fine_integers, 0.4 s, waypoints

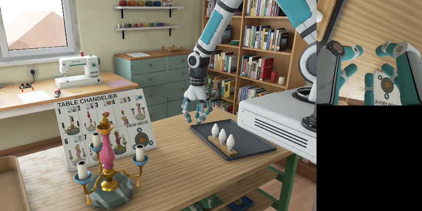R 501 103 193, 0 1 -100, 51 86 1, 47, tips 0 -31 147, 30 -9 146, 19 26 146, -19 26 146, -30 -10 147. Base. Camera -332 748 628, 82 -46 -34, -49 -87 -1
50088,10285,19253,-8238,-30267,-184,4713,0,-3113,14689,2950,-930,14627,1872,2571,14649,-1871,2566,14629,-3009,-967,14658,0,0,0

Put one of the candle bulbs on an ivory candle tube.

55454,-5111,15324,-620,-31411,-45,4717,0,-3110,14694,2963,-926,14623,1885,2576,14644,-1878,2575,14625,-3019,-973,14653,-10,-9,-4
